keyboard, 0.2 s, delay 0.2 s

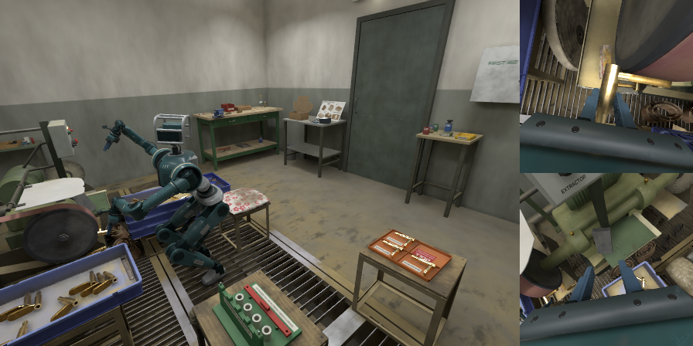R -1153 442 1743, -61 78 -12, -19 0 98, 44. L -991 867 1294, -42 88 -23, -54 -4 84, 27. Base. Camera 1437, -1 36 93, 100 4 0

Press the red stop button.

L> f1 x26
